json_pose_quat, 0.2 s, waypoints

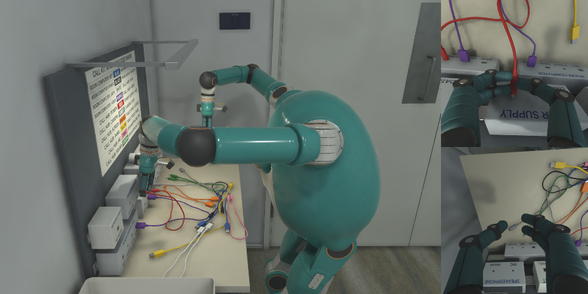R 359 -313 184, 4 0 -100, 0 100 0, 23, tips 0 -20 146, 12 19 146, -12 19 147. L 548 99 129, 19 1 -98, -3 100 1, 4, tips 0 10 128, 12 -11 130, -12 -12 128. Base. Camera 285 1058 682, 1 -93 -38, -100 -1 -1
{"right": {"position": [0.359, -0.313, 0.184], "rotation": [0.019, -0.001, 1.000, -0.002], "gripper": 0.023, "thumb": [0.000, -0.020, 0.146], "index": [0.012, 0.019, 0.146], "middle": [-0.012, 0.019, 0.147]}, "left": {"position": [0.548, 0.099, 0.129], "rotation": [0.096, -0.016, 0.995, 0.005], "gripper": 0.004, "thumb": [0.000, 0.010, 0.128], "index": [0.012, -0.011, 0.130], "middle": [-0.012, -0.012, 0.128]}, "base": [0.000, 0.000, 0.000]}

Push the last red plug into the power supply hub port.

{"right": {"position": [0.362, -0.313, 0.183], "rotation": [0.018, -0.001, 1.000, -0.002], "gripper": 0.022, "thumb": [0.000, -0.021, 0.146]}, "left": {"position": [0.560, 0.100, 0.131], "rotation": [0.099, -0.019, 0.995, 0.004], "gripper": 0.000, "thumb": [0.000, -0.008, 0.115], "index": [0.012, 0.008, 0.119], "middle": [-0.012, 0.001, 0.121]}}
